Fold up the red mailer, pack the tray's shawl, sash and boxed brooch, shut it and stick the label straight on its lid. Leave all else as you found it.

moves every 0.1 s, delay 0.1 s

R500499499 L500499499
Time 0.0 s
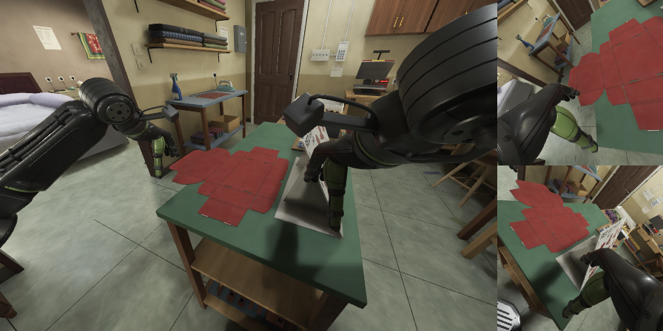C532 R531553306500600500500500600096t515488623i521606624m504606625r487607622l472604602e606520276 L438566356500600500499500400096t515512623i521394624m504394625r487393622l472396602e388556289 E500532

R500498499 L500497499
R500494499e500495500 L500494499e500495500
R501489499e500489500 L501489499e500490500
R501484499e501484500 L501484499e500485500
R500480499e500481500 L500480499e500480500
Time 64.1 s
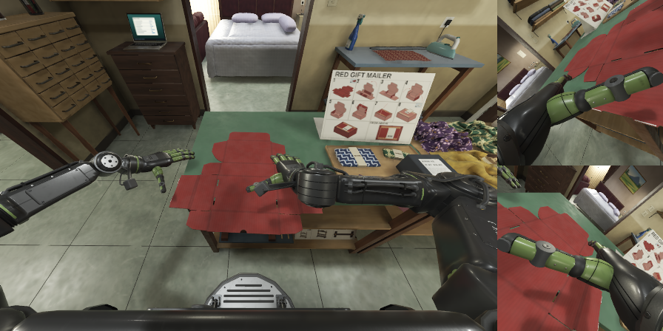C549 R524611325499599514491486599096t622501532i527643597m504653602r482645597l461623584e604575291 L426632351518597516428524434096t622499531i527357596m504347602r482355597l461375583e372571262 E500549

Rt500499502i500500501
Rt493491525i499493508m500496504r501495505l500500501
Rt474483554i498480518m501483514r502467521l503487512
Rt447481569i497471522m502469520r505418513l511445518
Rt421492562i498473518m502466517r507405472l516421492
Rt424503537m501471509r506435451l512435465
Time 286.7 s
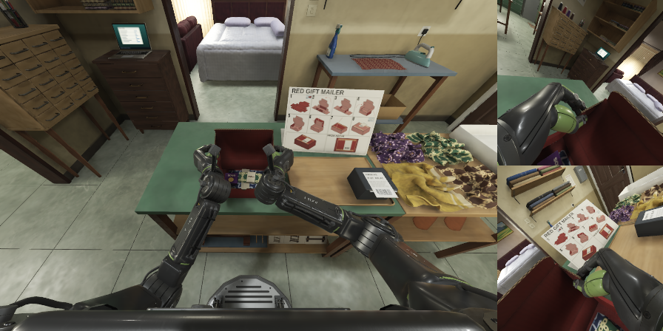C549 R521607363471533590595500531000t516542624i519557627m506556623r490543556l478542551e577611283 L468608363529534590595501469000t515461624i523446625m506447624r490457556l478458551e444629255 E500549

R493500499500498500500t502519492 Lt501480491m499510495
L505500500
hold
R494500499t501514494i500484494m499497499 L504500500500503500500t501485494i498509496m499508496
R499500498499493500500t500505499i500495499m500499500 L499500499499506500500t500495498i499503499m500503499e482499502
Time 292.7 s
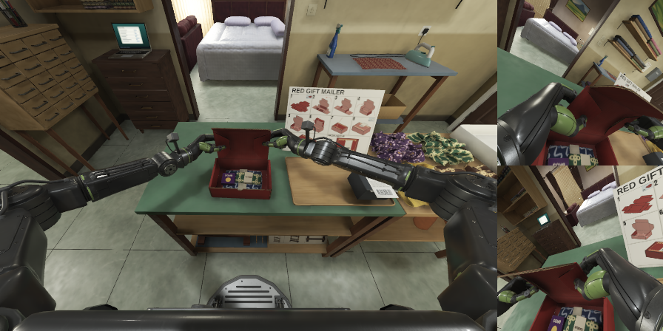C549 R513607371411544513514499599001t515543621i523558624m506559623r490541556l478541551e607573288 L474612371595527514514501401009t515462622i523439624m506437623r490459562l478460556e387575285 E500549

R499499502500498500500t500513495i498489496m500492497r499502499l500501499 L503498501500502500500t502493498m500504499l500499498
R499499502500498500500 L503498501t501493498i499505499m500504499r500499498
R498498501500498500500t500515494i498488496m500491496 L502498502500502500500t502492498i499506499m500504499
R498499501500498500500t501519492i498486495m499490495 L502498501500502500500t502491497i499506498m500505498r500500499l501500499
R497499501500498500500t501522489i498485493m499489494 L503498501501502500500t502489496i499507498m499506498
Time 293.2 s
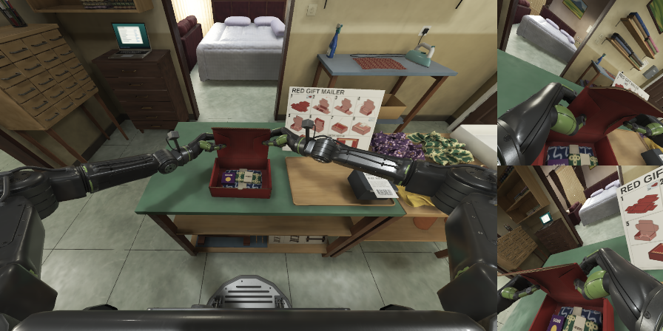C549 R513607373411544510510499599001t515542622i523557624m506558623r490543556l478542550e606569291 L475612373596527511511500401004t515459621i523441624m506440623r490458559l478459554e389569289 E500549

R497499500500498500500t502524488i498484493m499488494 L504498501501502500500t502488496i499508498m499507498
R497499500t502525488m500487494 Lt503487496
Ri497484493 L504498499500501500500t503485495i499509497m500508497
Lt503483493i499511496m500509496
Lt504482493m500510496r500499499
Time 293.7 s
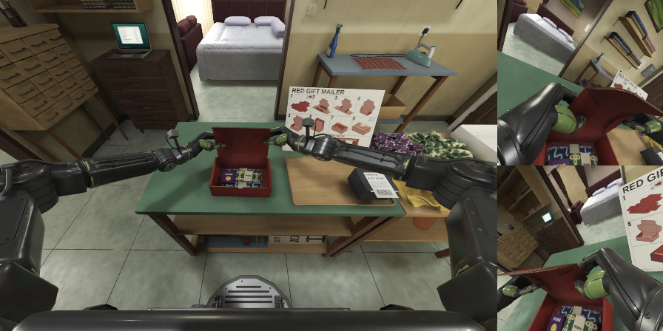C549 R513607373410544508509500600000t515542622i523557624m506557623r490543556l478542550e605567292 L475612373596528509509501400003t514459622i523441624m506440623r490458559l479459553e390567291 E500549

Lt504481492i498512495m499511495
hold
Lt504479491i498513495m499512495r500500499l500499499
hold
Lt504477490i498514495m500513494
Lt505477489i497515494m500513493r500499499l500500499
Lt505476488m500514493
Rt501524488i497483492 Lt505475487i497516493m500514492
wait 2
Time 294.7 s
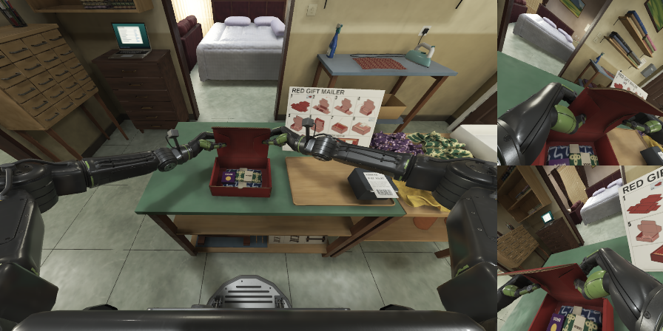C549 R513607373410544508509499600000t514542622i521557624m506558623r490543556l478542550e605567292 L475612373596528509509501400002t514458622i522441624m507441623r490457557l478459551e390567291 E500549

hold
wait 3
R498499496500501500500t500512495i500491497m499493497
R499499494t501500500i500499500m500499500
R500500493500502500500t500498500i500502500m500502500
R501500494500502500500t500496500i499504500m501504500 Lt505475488m498515492r499500499
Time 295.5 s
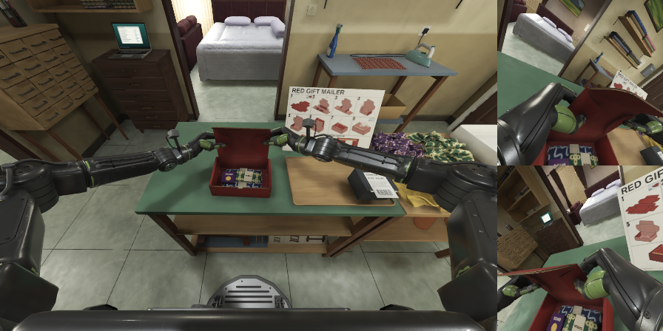C549 R514607372411544510511499599003t514540622i521558625m506559624r490543556l478542550e607569290 L475612373596528509509501400002t514459622i522442624m507441623r490457557l478459551e390567291 E500549

R502500494500502500500t500487501i500511500m500511500r500499502l500499501
R503500495500502500500t501470501i501526500m500520500r501497503l501498505
R506500495500503500500t502468500i502525500m500524500r500499505l500499504 Lt504478490i499514494m498514492l500499499
R509499496500504500500t502473499i502512500m500513501r500499503l501499506 Lt503485494i499510496m498511494
R511499495500505500500t501491500i501500500m500503501r500501505
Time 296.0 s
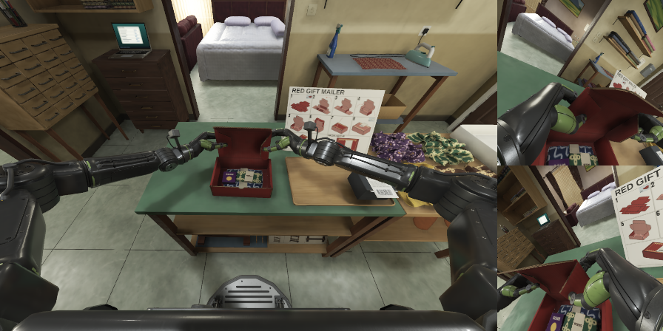C549 R517607370411544515516500599064t515506623i523585625m507584624r490541560l478540555e609574286 L476612373596527509509501400003t515459623i524442624m508441623r489457556l478458551e390567291 E500549

R513499495500506500500t500504501r500499505l501499504
R522499496500510500500t499508501r500499504l500500502
R533499496500516500500t499507500i501499500m500499500r500500502l500500501
R536500493501518501500t500504500r500500501
R533499492501517500500e509514476
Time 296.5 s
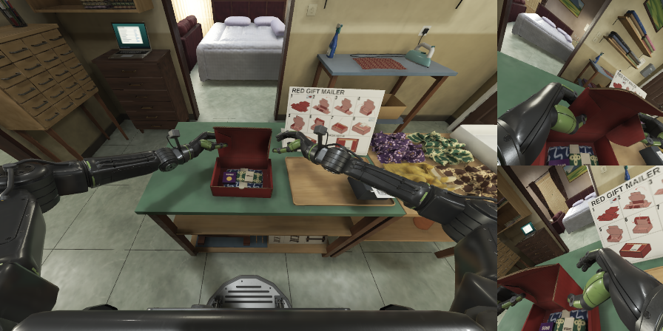C549 R530607369417544534538499593056t515511624i524582625m506582625r490540565l478540559e614583274 L476612373596527509509501400003t515460623i523442624m507441623r489457556l478458550e390567291 E500549

R519494494503507494500
R506488497506497488500
R499486498507492486500
R498486498506491486500
R499486498506491485500
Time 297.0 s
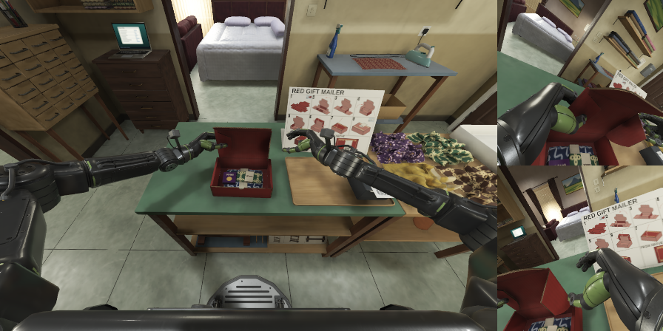C549 R535603368426555538535483592055t515512624i524582625m506582625r490540566l478540559e617578273 L476612373596527509509501400003t515460623i523442624m507441623r489457556l478458550e391567291 E500549

R500486498506491485500
R499486498507491486500
R499486498507492486500
R499486497506492486500
R498486497506491485500
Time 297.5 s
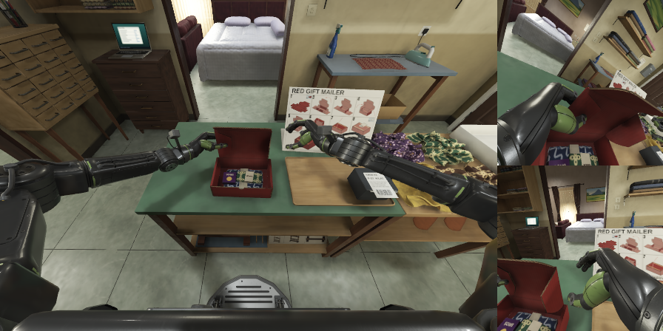C549 R535596367437570534513466593055t515512624i524582625m506582625r490540566l478540559e619568275 L476612373596527509509501400003t515460623i523442624m507441623r489457556l478458550e390567291 E500549

R498486497506491485500
R499487498506492486500e500480505
R499487498507492486500e500478505
R499486498507491485500e499478505
R498486497506491485500
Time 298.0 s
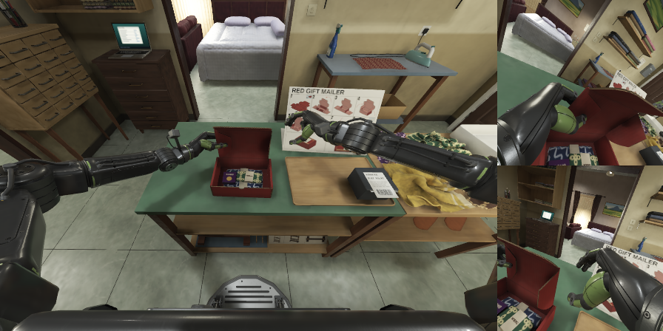C549 R535590366453581534486455588055t515512624i524582625m506582625r490540566l478540559e619556277 L476612373596527509509501400003t515460623i523442624m507441623r489457556l478458550e390567291 E500549

R498485497506491486500
R498488497506492486500
R498487497507492486500
R498487497507491485500 Lt502485494m498512493
R497487497506493486500
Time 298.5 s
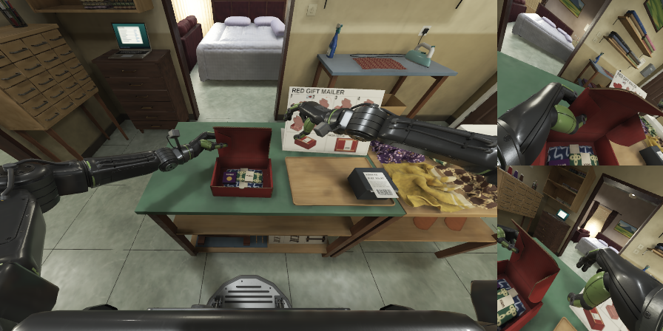C549 R535584365470587538460452578055t515512624i524582625m506582625r490540566l478540559e618547279 L476612373596527509509501400003t515460623i523442624m506441623r489457556l478458550e390567291 E500549

R490487501503502491500
R482487504500513497500
R478486507500518500500
R477486508501519500500
R478485507501519500500e467490530
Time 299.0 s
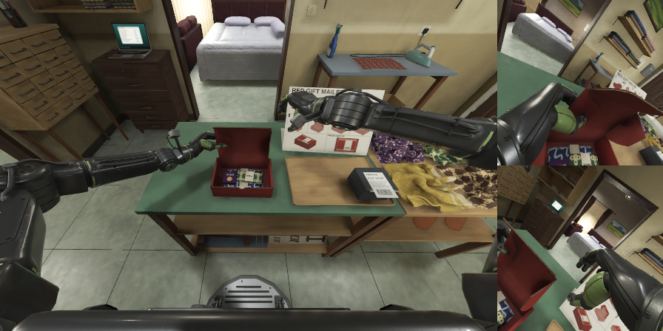C549 R527577369486588545473453584055t515512624i524582625m506582625r490540566l478540559e609545289 L476612373596527509509501400003t514460623i523442624m504442623r489457556l478458550e390567291 E500549

R478485507501519500500
R479485507501519500500
R477487506500518499500
R466492504500511499500
R454498500e453496522
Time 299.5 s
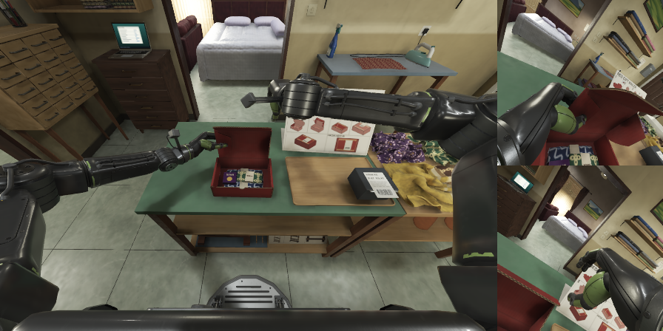C549 R514570372500588547499453588055t515512624i524582625m506582625r490540566l478540559e588540304 L476612373596527509509501400003t514460623i523442624m504442623r489457556l478458550e390567291 E500549

R449502499e452499519
R449502499e450500516
R449503498e451501512
R453502498e454500508
R472500498e472501504
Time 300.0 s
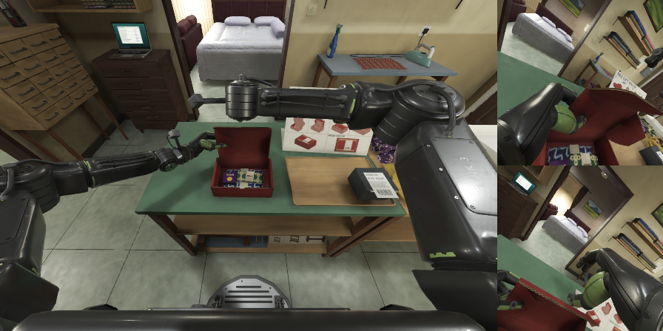C549 R486572372500588547499453588055t515512624i524582625m506582625r490540566l478540559e563539311 L476612373596527509509501400003t514460623i523442624m504442623r489457556l478458550e391567291 E500549

R491499499
R502499499
hold
hold
hold
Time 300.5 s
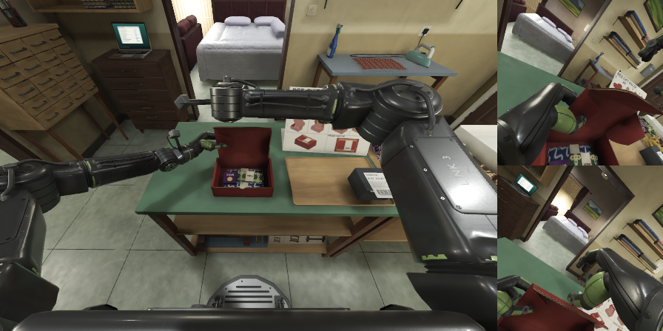C549 R484573372500588547499453588055t515512624i524582625m506582625r490540566l478540559e560539311 L476612373596527509509501400003t514460623i523442624m504442623r489457556l478458550e391567291 E500549

hold
R502499499
hold
hold
hold
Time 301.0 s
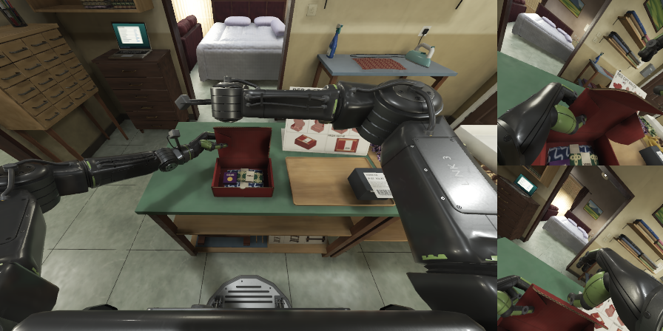C549 R484573372500588547499453588055t515512624i524582625m506582625r490540566l478540559e561539311 L476612373596527509509501400003t514460623i523442624m504442623r489457556l478458550e391567291 E500549

R498511503500501500500
R495523506499502500500
R496527499492502500500
R499524490486501501500
R501520490486500501500t500498500
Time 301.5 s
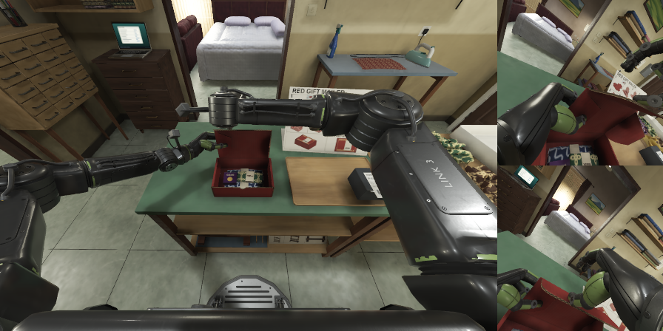C549 R482583372501593537502463593052t515514624i524582625m506582625r490540566l478540559e558545312 L476612373596527508509501400003t514461623i523443624m504442623r489457556l478458550e391567291 E500549

R502517496488500500500e498505500 Lt502481492i499510496m501513492
R501515499489500500500t500496501e496502500 Lt503477490i499512495m501514491
R501513500490500500500t500496501e497505500 Lt503481492i499510496m500513492
R501508499t500496501 Lt503478490i498511495m498514491
R501504499498500500500t500496500 Lt504474488i497512495m498516490
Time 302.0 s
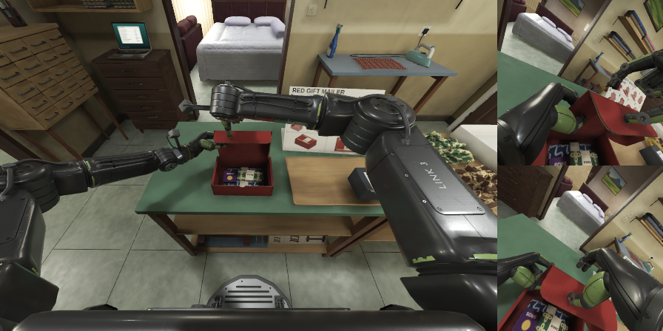C549 R482590370501598520502480598054t516513625i524582625m506582625r490540566l478540559e556546313 L476611373596527508509501400003t513461623i524444624m505442622r489457556l478458550e391567291 E500549

Rt499496500
Lt506474488
Rt499503500i500495500m500494500
R501503498499500500500t500509500m500490500
R501505497496500500500t500504500i500495500m500495500
R502507498495500500500t500504500i500495500m500495500
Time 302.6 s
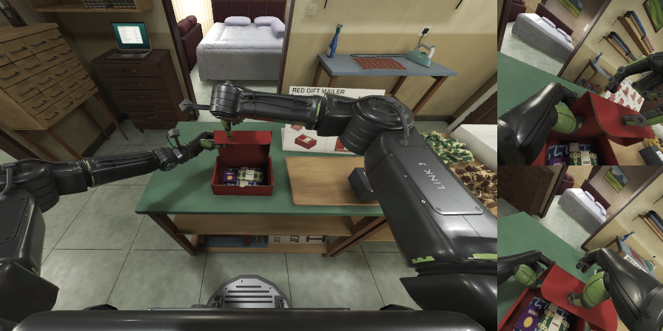C549 R482591370500599516502483599045t515516625i524578625m506575625r490540566l478540559e556547313 L476611373596527509509501400002t512461623i523444624m503442622r489457556l478458550e391567291 E500549

R502507498495501500500t500504500m500498500
R501507498495501500500i500496500
R501507498495500500500t500506499i499497500m500497499
R502508498494500500500t501513497i499493499m500493498r500500497l501500498
R502507498495501500500t501510498i499495499
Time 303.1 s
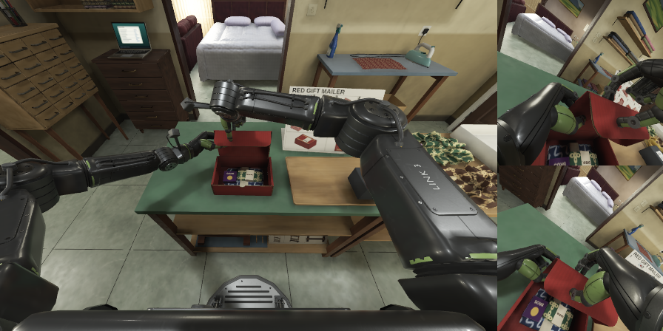C549 R482595369500600506502494600035t515522624i524572625m506572625r490540566l478540559e554549313 L476611373596527508508501400002t512461623i522444624m503442622r489457556l478458550e391567291 E500549

R502505498497501500500t500508498m500494499r500500497l501500497
Rt500503500i500498500m500496500r500500497
Rt500501500i500499500m500498500l500500498
Rt500499500i500500501r500500497l500500498
Rt500498500i500501500m499499500r500501498l500501498
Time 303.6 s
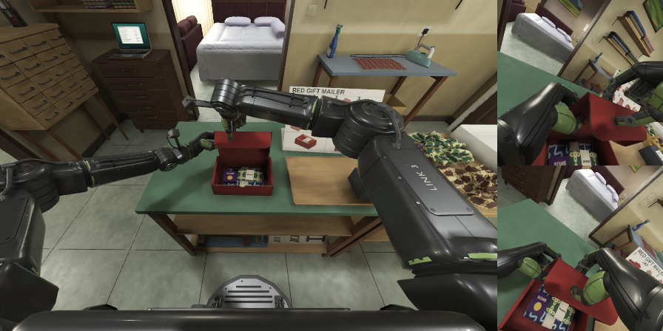C549 R483596369500600502503498600029t515526623i523570625m507570625r490540561l479540555e554549313 L476611373596527508508501400002t512461623i522445624m503442622r489457556l478458550e391567291 E500549

Rt500497501i500501500r500501500l500501500 L500499500t505479492i499508497m502514492
R501503498t500491502i500506501m500506501l500500501 L499499499502499500500t502493498i500503499m501504498
R501502497t499480502i500517501m500517501r500499503l500500503 L496500498504499500500t500501500i500499500m500499500
R501501497501500500500t500475500i500523500m500524500r500498503l500500503 L495500497505499500500t500503500i500497500m499497500
R501499497t500478499i500518499m500520500r500498503 L494500496506498500500t499504500i500495500m499495500
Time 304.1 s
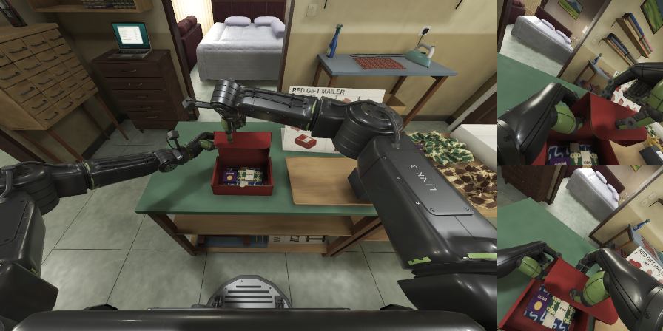C549 R482596368500600501503499600055t515513625i524583626m506582626r490540562l478540556e554549313 L475611372596527510509505401006t512464624i523443624m503441623r489457556l478458550e389569289 E500549

Rt500484498r500500502l500500502 L495500496506498500500t501520500i500482501m500481502r500502504l501502503
R501498497t500489499 L495500496505499500500t503535499i500472502m501472503r500501504l501503505
R502497497499500500500i500501500r500501502l501499502 L494499496503498500500t504548496i501463501m502467503r501502507l501502506
R502496497497500500500t500501500 L492499495501496500500t502532498m503471501
R501496497496500500500t500505501l500499501 L491499495500496500500t500513499i500486499m503484499r500499503l501500504
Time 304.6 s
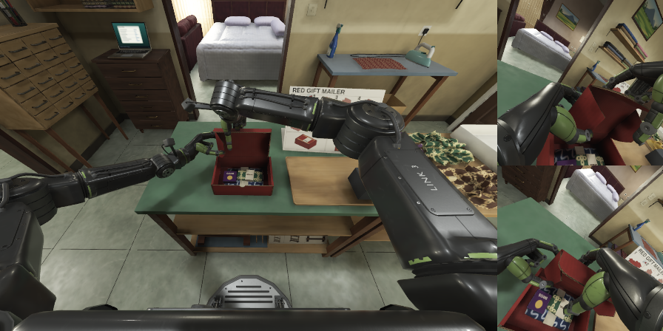C549 R483596367500600500503500600091t515491624i524597625m506597626r490540565l479540559e554549313 L471612371595526516513513402086t515508623i523407626m503407626r490459562l478461556e387574284 E500549

R501496497496500500500t500505501r499501501 L490499495500496499500t500498501i500495500r500500502l500500502
R501496497496500501500 L490499496500495499500t500496501i500496499m501499499r500500502l500500502
R501496497496500501500t500502500 L489500497500494499500
R501497497496500500500 L489499498500494499500
R501497497496500500500 L488499499500494499500i500499500
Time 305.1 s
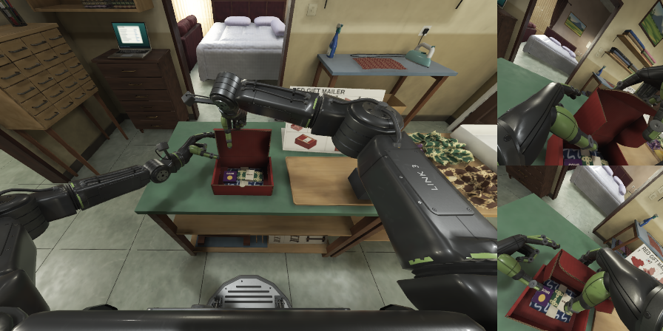C549 R483595366500600492503508600085t515497625i524597625m506597626r490540566l478539560e553549313 L465612370594524525522512403096t515510623i524397625m506396625r490459565l478461559e383579278 E500549

R501497497496500500500 L488498498500494499500r500501501
R501497496496500500500 L488499497500493499500
R501498494 L481499494501489498500
R501499493 L472498493501485498500
R501499495 L463492497500489499500
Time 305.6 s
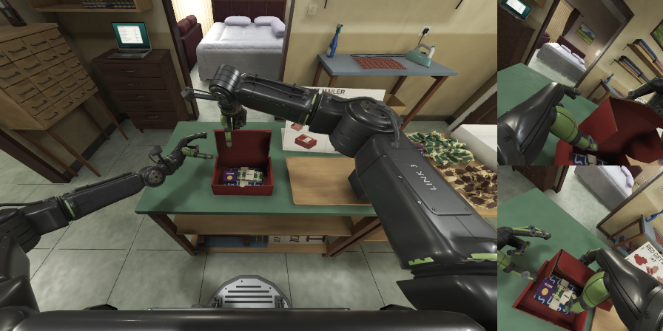C549 R482594364500599486503514599085t515497624i524597625m506597626r490540566l478539560e553548313 L455612370589522540538512408096t515510623i524396625m506396625r490460566l478461559e379580270 E500549

L461487502500497501500e489488486
L474490504501505506500e494489494
R501499499 L490498503502509512500e499489505
L499503503502511515500
L500502503502511515500
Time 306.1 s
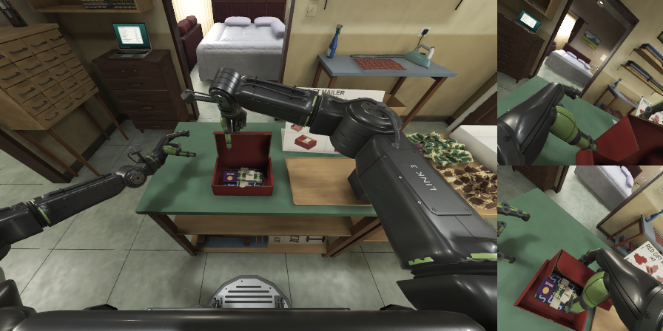C549 R483595363500599486503514599085t515497624i524597625m506597626r490540566l478539560e553549313 L442611371587531538534518408096t515510623i524396625m506396625r490460566l478461559e376574269 E500549

L500501502503512515500
L501501501503512515500
L500502501502512515500
L500502501502512515500
L500502501502512515500
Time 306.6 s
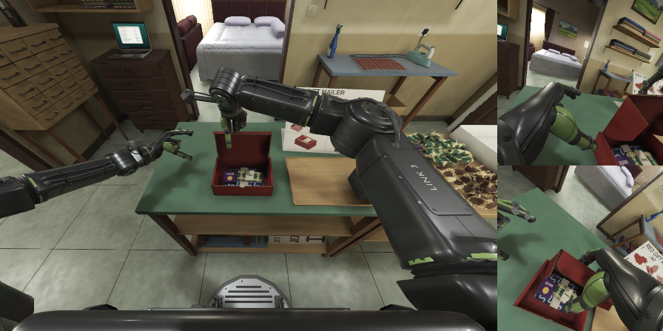C549 R483595363500599486503514599085t515497624i524597625m506598626r490540566l478539560e553549313 L441614372582553521506528404096t515510623i524396625m506396625r490460566l478461559e379560278 E500549

L501502501502511515500
L501502502503511515500
L501502502503512515500
L501503501502512515500
L502502501502512515500e511492512
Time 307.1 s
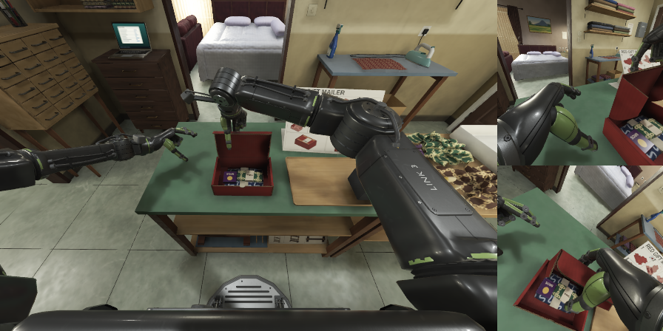C549 R483595363500599486503514599085t515497624i524597625m506598626r490540566l478539560e553549313 L440616373568573507477530407096t515510623i524396625m506396625r490460566l478461559e384550286 E500549

L502502501503512515500
L501503501503512515500e510498510
L502502501503512515500e510500511
L502504501502511515500
L502503501502511515500e513495512
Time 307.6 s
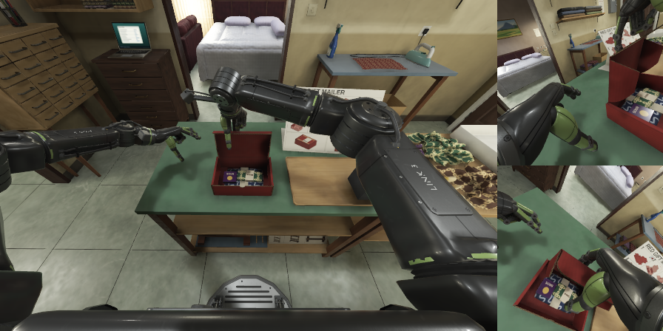C549 R483595363500599486503514599085t515497624i524597625m506598626r490540566l478539560e553549313 L439619374546589498450524417096t515510623i524396625m506396625r490460566l478461559e389548291 E500549

L502503501503512515500e511499509
L502503500503512515500
L502503500502511515500e513497511
L502503500502511515500
L502504500503512515500e512499509
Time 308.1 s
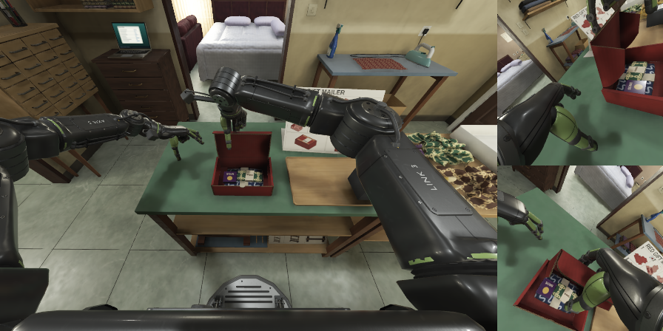C549 R483595363500599486503514599085t515497624i524597625m506597626r490540566l478539560e553549313 L438622374519598495428511431096t515510623i524396625m506396625r490460566l478461559e395546296 E500549

L502504500503512515500e511503509
L501504500502511514500e511503508
L501501500502507509500
hold
L501499498
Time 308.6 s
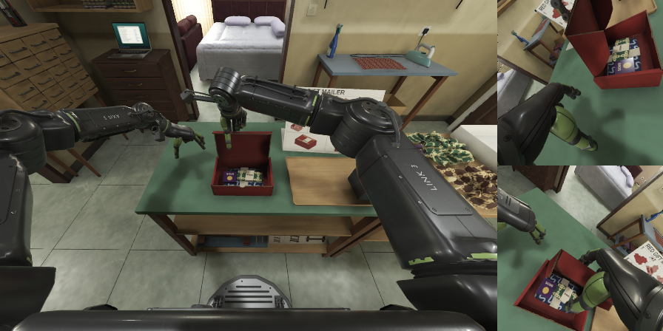C549 R482595363500599486503514599085t515497624i524597625m506597626r490540566l478539560e553549313 L437625375497600498416496445096t515510623i524396625m506396625r490460566l478461559e399545298 E500549

hold
R501499497
R501501490502500500500
R501503481504499500500
R501507470506499500500e512502500
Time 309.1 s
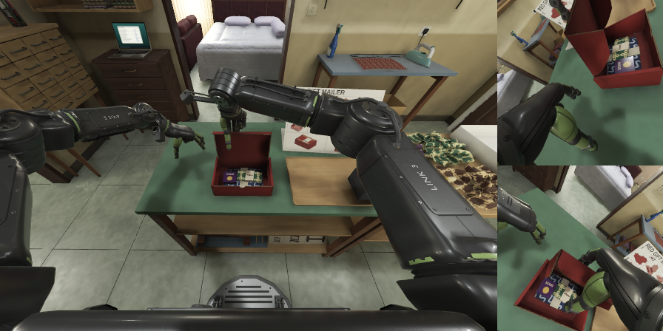C549 R482595360500599488503512599085t515497624i524597625m506598626r490540566l478539560e555549313 L437625375497600498416496445096t515510623i524396625m506396625r490460566l478461559e399545298 E500549

R501512463506500500500m500499500e511504500
R500517461506500500500e507508500
R500521464506500500500m500498499e504509500 L504499499
R500520471505500499500i500498500 L517506500498500500500
R501517479503500499500m500497500 L531511502497499500500
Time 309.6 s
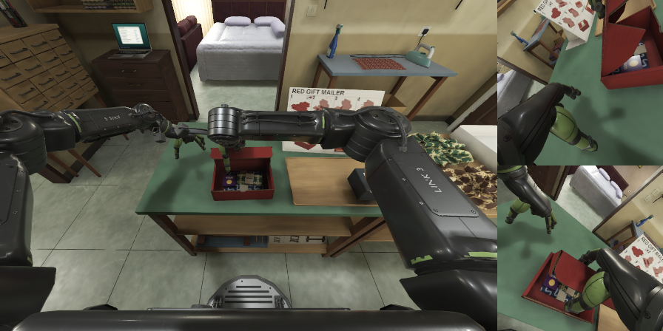C549 R482603343500600501502499600086t515497624i524597625m506598625r490540566l478539560e559552313 L438625375497600498416496445096t515510623i524396625m506396625r490460566l478461559e400546300 E500549

R501517483502500500500i501500500 L538515503496499501500
R502516485502500500500i500500501r501500500 L538515503497499501500
R501512490501499500500 L537513500497499500500
Ri500499500m500496501 L534512497497500500500
Rt501503501i500498500 L534510497497500500500
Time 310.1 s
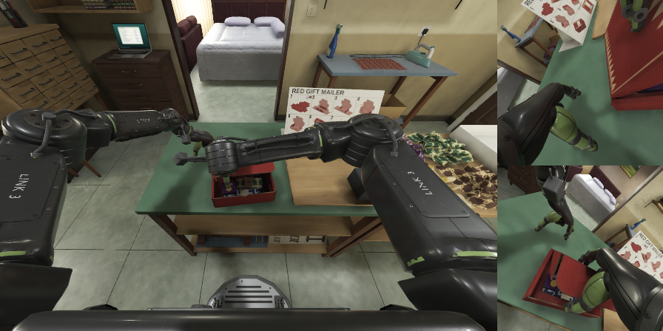C549 R482609337500600508502492600089t514494624i524598626m506599624r491540566l478539560e558556313 L457633376497600491417492445096t515510623i524396625m506396625r490460566l478461559e413550307 E500549

Rm500495502 L533509497497500500500
Rt501504501i500497500m500494502 L521505493
Rt501506501r499499500 L507501489
Ri500498500m500496501 L500498492
Rt501508502i500496501r500500499l501500499
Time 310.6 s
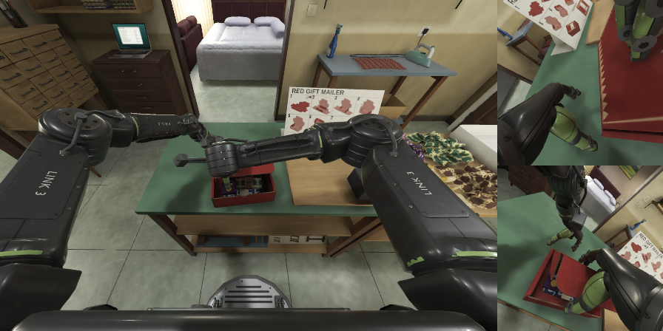C549 R482609337500600508501492600089t515494624i524598625m506599625r490540566l478539560e558556313 L468637373497599488417490445096t515510623i524396625m506396625r490460566l478460559e417550309 E500549

Rm500496500r500500497l501500497 L500499499
Rt501506501i500497501m500496500
Rt501507501i500496501r500500497l500500497
R501503500 L500499498
R502502498498497500500t500501500i500499500m500499500r500500501l500500501 L499499494500498500500
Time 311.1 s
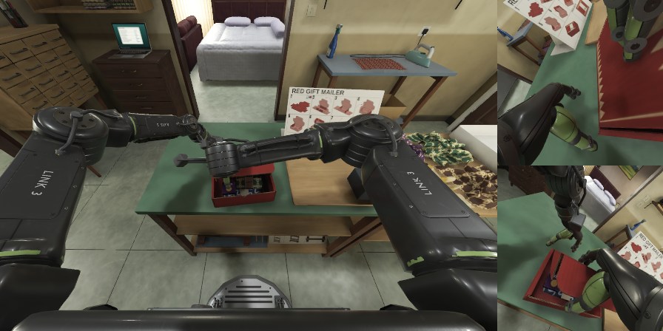C549 R482609337500600508501492600088t515496624i524598625m506600625r490540563l479539556e558556313 L468637372497599487417490445096t515510623i524396625m506396625r490460566l478460559e417550309 E500549

R504501495498493500500t500498500i500501500m500501500 L497499489500497500500
R505500494497491500500t499495500i500503500m500503500 L496498487500496500500
R506499494498491500500t499494499i500504500m500504500 L497498485500496500500
R504500493498495500500i500502500 L497498484501495500500
R502503493497498500500 L497499482500495500500
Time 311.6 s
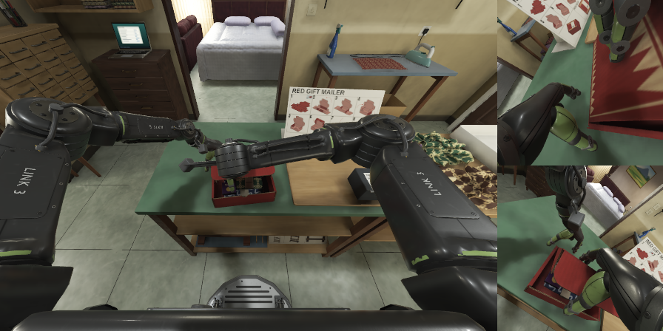C549 R484610334499600506489494599096t514490623i524605624m506605624r490540564l479539558e564555312 L466637365498599488421491439096t515510623i524396625m506396625r490460566l478460559e413543306 E500549

R501504492497499500500t500499500i500498501m500500501 L497499482500495500500
R502504492497500500500 L498499484500495500500
R502504493497500499500i500497501 L500499487
R501504494496500499500 L502499491
R501504494496500500500i500496501m500498500 L503499493
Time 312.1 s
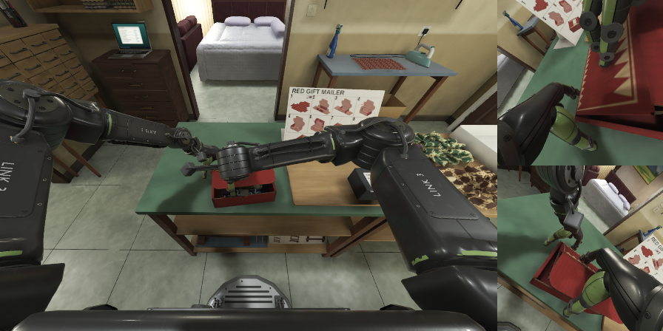C549 R484612330500600500488500599096t514489623i524605625m506606625r490540564l479539558e564557312 L465637358499599487426491434096t515510623i524396625m506396625r490460566l478460559e411537305 E500549

R501504494496500500500 L503499493
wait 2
R501500498
hold
Rt501505501i500497501m500498501r500500502l500500502
R501499500t501511501i500498501
